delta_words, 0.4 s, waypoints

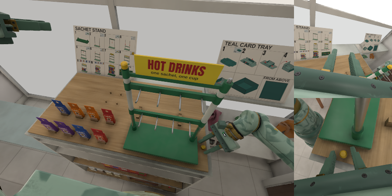R 251 583 213, -63 77 -15, -23 -1 97, 38. L -299 158 405, 64 33 69, 76 -14 -64, 31. Base. Head 12 50. Camera 613, 0 77 64, 100 0 0

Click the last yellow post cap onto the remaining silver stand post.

R right 0 tipaway 0 close 38 B500500500
